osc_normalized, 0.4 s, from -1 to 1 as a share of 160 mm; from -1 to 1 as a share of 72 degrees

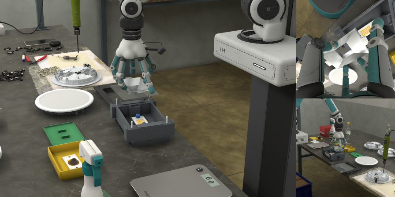R 430 -174 134, -1 0 -100, 99 -14 -1, 72, tips 0 -44 146, 97 -32 142, 25 36 146, -25 35 146, -93 -30 143. Camera 1080 1187 716, -42 -82 -39, -89 46 0

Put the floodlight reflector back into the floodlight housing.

[0.117, 0.456, -0.035, -0.001, -0.002, -0.015, 0.28, 0.000, 0.000, 0.000, 0.000, 0.000, 0.000, 0.000, 0.000, 0.000, 0.000, 0.000, 0.000, 0.000, 0.000, 0.000]
